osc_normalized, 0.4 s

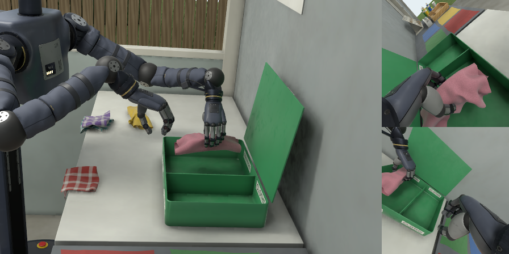R 539 -151 292, 16 6 -99, 93 33 17, 26, tips 15 26 124, 21 67 125, 4 67 125, -12 67 122, -28 69 109. L 630 154 145, -3 8 -100, -33 94 9, 48, tips 16 -11 125, 21 -74 126, 4 -73 125, -13 -72 122, -28 -69 109. Base. Camera 917 -1326 832, -21 89 -39, 96 26 8

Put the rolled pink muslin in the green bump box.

[0.000, 0.000, 0.000, 0.000, 0.000, 0.000, 0.48, 0.000, 0.000, 0.000, 0.000, 0.000, 0.000, 0.000, 0.000, 0.000, 0.000, 0.000, 0.000, 0.000, 0.000, 0.000, 0.020, -0.048, -0.246, 0.000, 0.000, 0.000, 0.31, 0.000, 0.000, 0.000, 0.000, 0.000, 0.000, 0.000, 0.000, 0.000, 0.000, 0.000, 0.000, 0.000, 0.000, 0.000, 0.000, 0.000, 0.000]
